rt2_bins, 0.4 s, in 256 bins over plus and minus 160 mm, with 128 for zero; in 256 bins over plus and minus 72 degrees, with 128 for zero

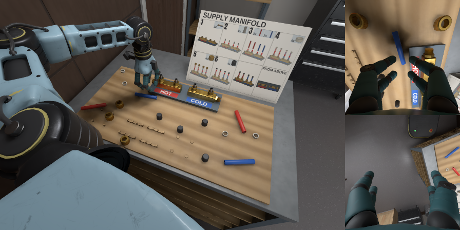R 447 -320 360, 0 0 -100, 0 100 0, 112, tips 19 -66 131, 19 66 131, -19 66 131, -19 -66 131. L 411 477 87, 1 -4 -100, 96 27 0, 24, tips 19 20 131, 19 -20 132, -19 -20 131, -19 19 131. Base. Head 44 53. Camera 107 52 561, 44 42 -80, 69 -72 0

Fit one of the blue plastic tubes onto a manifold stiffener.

0 128 128 128 128 128 128 0 128 128 128 128 128 128 128 128 128 128 128 128 113 149 109 130 129 145 199 128 128 128 128 128 128 128 128 128 128 128 128 128 128 128 128 128
